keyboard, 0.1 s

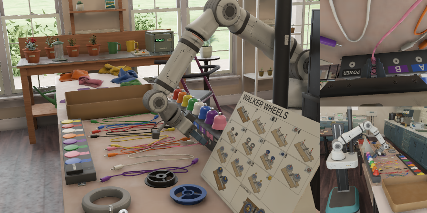R 125 461 1260, 69 70 19, -26 1 96, 11. Base. Camera 1302, -1 26 97, 100 4 0

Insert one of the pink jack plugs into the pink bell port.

> d3 r1 x11
